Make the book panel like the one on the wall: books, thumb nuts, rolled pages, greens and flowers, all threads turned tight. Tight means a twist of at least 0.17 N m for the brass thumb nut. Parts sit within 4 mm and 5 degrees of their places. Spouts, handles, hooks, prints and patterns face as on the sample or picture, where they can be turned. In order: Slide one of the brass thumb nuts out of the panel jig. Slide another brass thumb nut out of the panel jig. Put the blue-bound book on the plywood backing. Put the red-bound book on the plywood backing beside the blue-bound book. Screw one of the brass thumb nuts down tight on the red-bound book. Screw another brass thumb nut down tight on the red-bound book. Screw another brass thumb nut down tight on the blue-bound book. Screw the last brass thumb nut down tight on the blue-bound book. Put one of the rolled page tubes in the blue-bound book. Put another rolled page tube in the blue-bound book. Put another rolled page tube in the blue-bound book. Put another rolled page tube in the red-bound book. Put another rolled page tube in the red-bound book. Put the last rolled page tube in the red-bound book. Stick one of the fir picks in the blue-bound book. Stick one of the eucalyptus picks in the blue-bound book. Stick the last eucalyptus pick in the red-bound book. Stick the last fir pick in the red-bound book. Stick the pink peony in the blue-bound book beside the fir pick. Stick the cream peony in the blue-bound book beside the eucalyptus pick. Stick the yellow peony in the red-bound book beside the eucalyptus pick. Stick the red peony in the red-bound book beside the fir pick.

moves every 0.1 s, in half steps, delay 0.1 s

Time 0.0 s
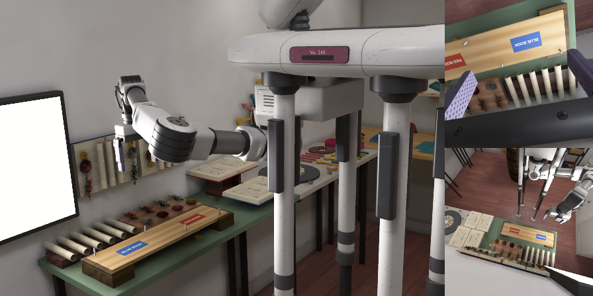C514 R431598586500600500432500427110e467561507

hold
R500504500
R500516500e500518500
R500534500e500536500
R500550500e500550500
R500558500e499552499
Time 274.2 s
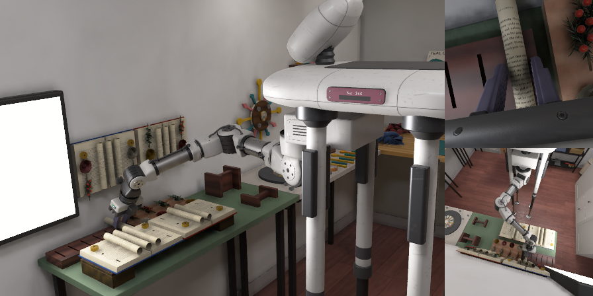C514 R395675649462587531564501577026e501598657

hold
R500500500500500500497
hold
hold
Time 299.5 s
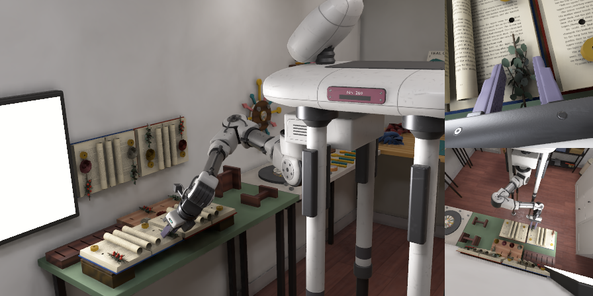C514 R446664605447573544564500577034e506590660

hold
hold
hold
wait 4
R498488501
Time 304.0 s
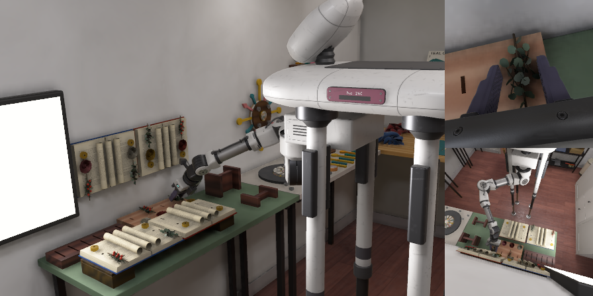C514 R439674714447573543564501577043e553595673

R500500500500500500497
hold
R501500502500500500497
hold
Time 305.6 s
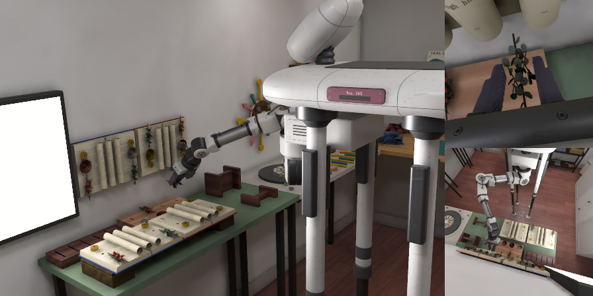C514 R439654711446572543564501577034e555583671

R496490369
R496498366
R495502365
R495500365
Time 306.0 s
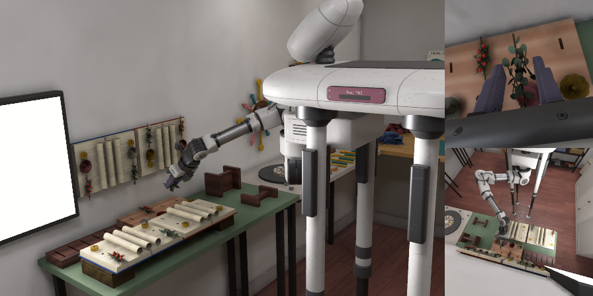C514 R439652686447573543564501577034e555577669

R495500365
R495502365e445492494
R495508368e434496493
R496512375e430504494
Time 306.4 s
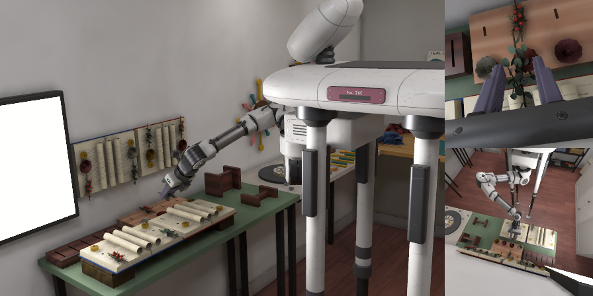C514 R438652659447573543564501577034e548577669

R497514400
R497514432
R500510466
R500504487
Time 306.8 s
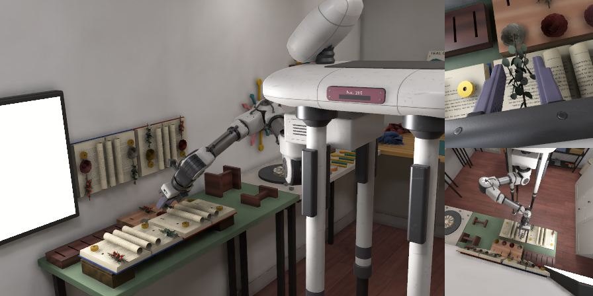C514 R438654640447573543564501577034e535578668

hold
hold
R491516508500498500500
R485530513
R485534510500498500500
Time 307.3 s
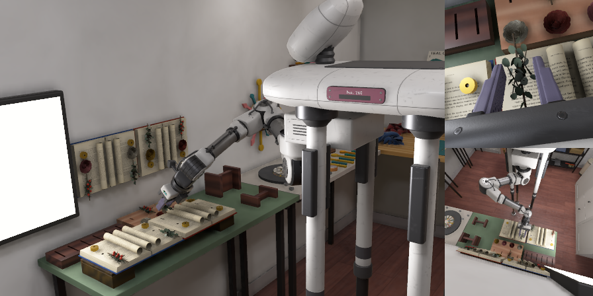C514 R437655640447573543564501577034e535579668

R491528505
R498524501500498500500
R501524502
R501526502
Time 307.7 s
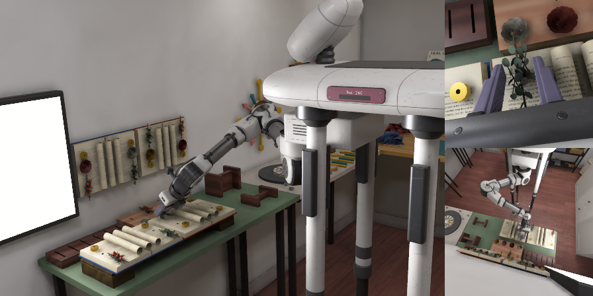C514 R435661642446573542563501578034e533583669

R498528501
R499516498
hold
R500506500499500498500
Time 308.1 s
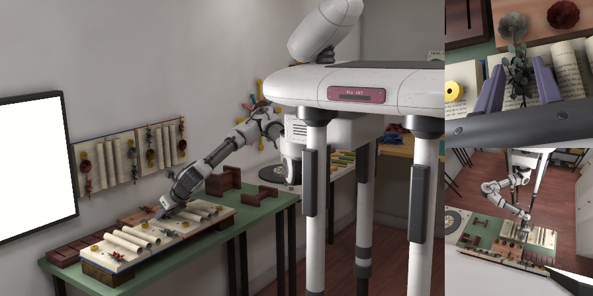C514 R435665642446573543563501578034e532586669

hold
hold
R500506497500500500510
hold
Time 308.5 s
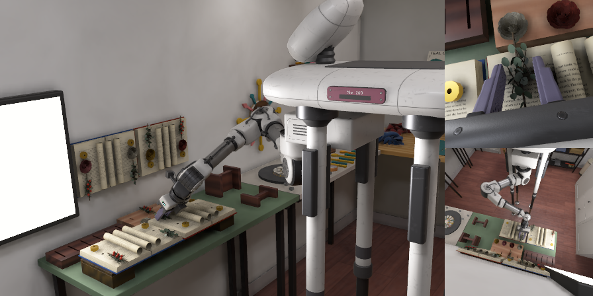C514 R435665642447573542563501578034e532586669

hold
hold
hold
hold
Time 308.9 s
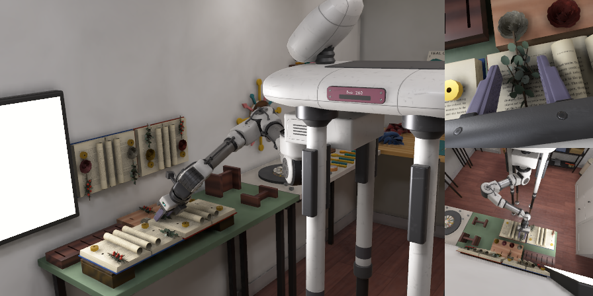C514 R435665642446573543563501578044e532586669

hold
hold
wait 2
R498492501
R498472501
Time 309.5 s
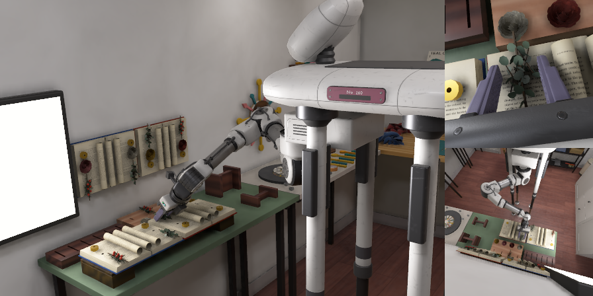C514 R435665642446573542563501578044e532586669

R489450509
R473440523
R455452552500500500503
R446474578e502486496
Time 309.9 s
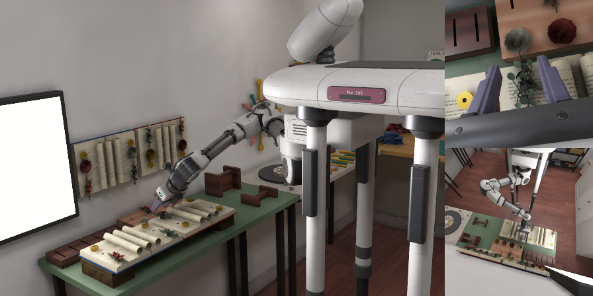C514 R432656645447573542563501578044e533581668

R448498599500502500500
R454512610
R463520613
R467522612
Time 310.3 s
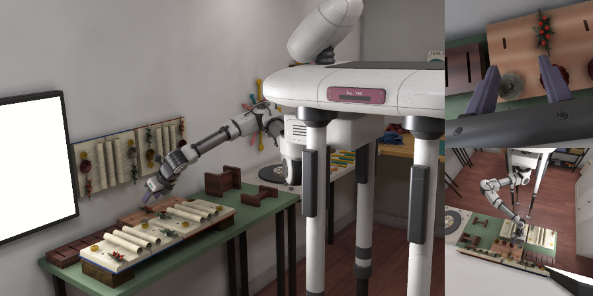C514 R421656665447573543563501577047e533581668

R473520594500502500500
R477516569
R485510541e492506499
hold
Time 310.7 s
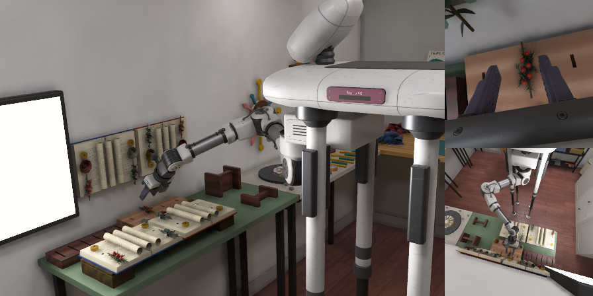C514 R416659682447573543564501577047e532586669

hold
hold
hold
R495522504
R491544508498500501500
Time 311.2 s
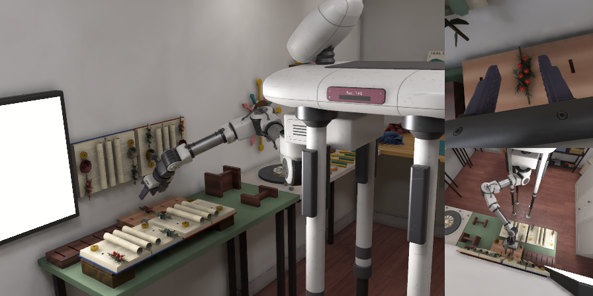C514 R416659683447573543564501577047e532586669

R491560508
R494554505
R497548503
R498540501501500502497
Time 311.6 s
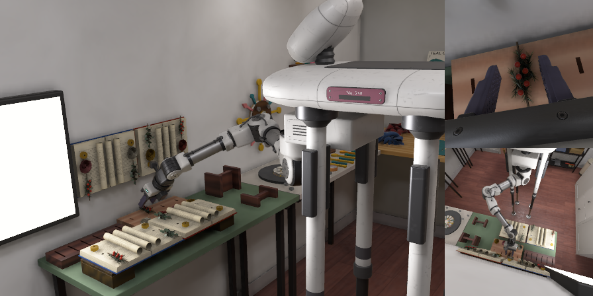C514 R414669684447573543564501577047e530593670

R500526500501500502496
R502510499500500500500
R500500500
hold
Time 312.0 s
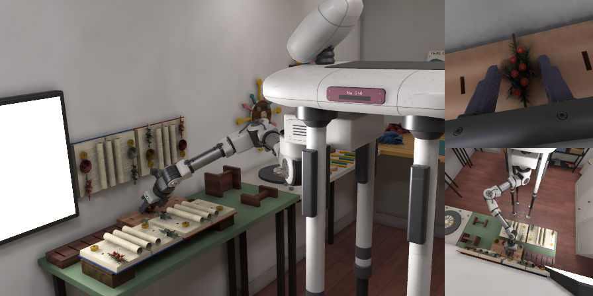C514 R414675684446573543564501577047e529597670

hold
hold
hold
R500500500500500500497
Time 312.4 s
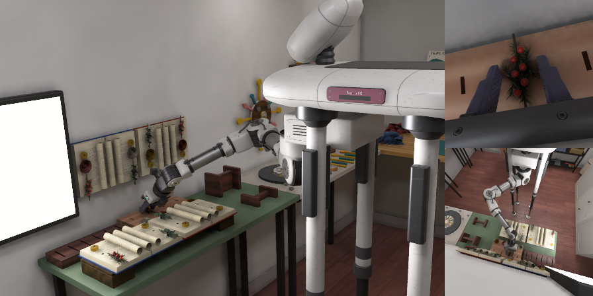C514 R414675684447573543564501577043e529597670

hold
R500500500500500500497
hold
R500498500500500500497
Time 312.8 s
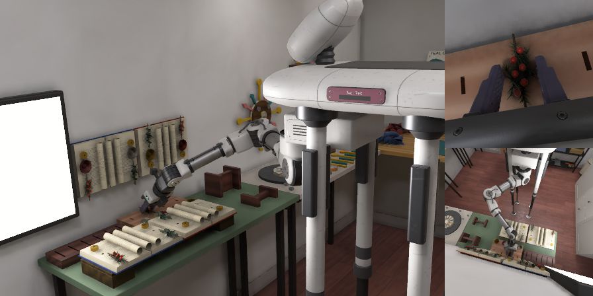C514 R414675684447573543564501577038e529597670

R500486500
R500468500
R500446500500500500497
R504432499e513452497
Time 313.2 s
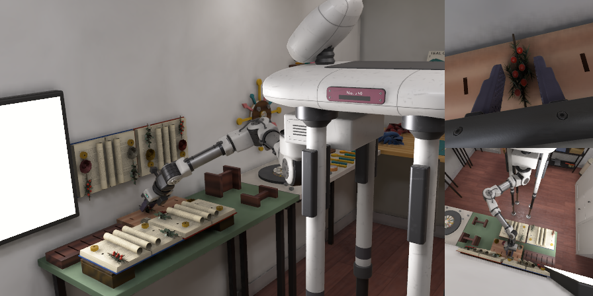C514 R414672684447573543564501577036e529595670

R523424496e529440497
R550426491
R588450483
R618478478
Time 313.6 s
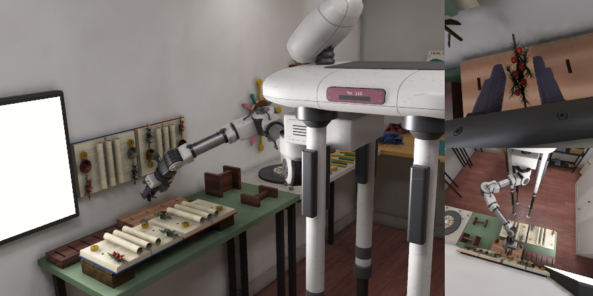C514 R418658683447573543564501577035e535584669

R635500474
R637502473e621474491
R636502471
R630502473e629508482
